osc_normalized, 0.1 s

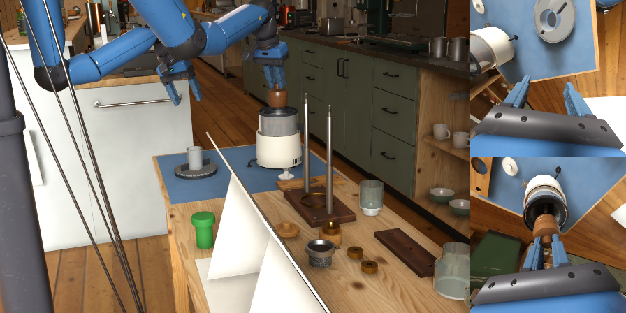R 661 32 247, 32 14 -94, -40 92 0, 21. L 456 216 204, 34 0 -94, -60 77 -22, 67. Base. Camera -247 -1242 524, 48 82 -30, 85 -52 -5

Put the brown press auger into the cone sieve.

[-0.004, 0.002, -0.056, 0.000, 0.000, 0.000, 0.76, 0.000, 0.000, 0.000, 0.000, 0.000, 0.000, -0.43, 0.000, 0.000, 0.000]
